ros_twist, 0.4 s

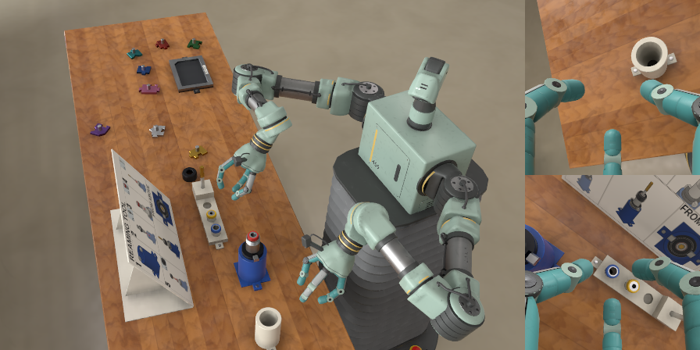R 519 -154 229, 58 6 -81, 1 -100 -7, 41, tips 0 -29 147, 25 14 146, -25 14 147. L 492 254 250, 60 5 -80, 1 -100 -5, 58, tips 0 37 147, 32 -19 147, -32 -18 147. Base. Camera 1002 939 1510, -33 -62 -71, -90 44 3

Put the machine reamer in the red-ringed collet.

right_twist: {linear: {x: 0.009, y: -0.226, z: -0.038}, angular: {x: -0.04, y: 0.30, z: -0.30}}
right_gripper: {position: 0.042}
right_thumb: {thumb_x: 0.000, thumb_y: 0.000, thumb_z: 0.000}
right_index: {index_x: 0.000, index_y: 0.000, index_z: 0.000}
right_middle: {middle_x: 0.000, middle_y: 0.000, middle_z: 0.000}
left_twist: {linear: {x: 0.000, y: -0.001, z: 0.000}, angular: {x: 0.00, y: 0.00, z: 0.00}}
left_gripper: {position: 0.058}
left_thumb: {thumb_x: 0.000, thumb_y: 0.000, thumb_z: 0.000}
left_index: {index_x: 0.000, index_y: 0.000, index_z: 0.000}
left_middle: {middle_x: 0.000, middle_y: 0.000, middle_z: 0.000}
cmd_vel: {linear: {x: 0.000, y: 0.000}, angular: {z: 0.000}}
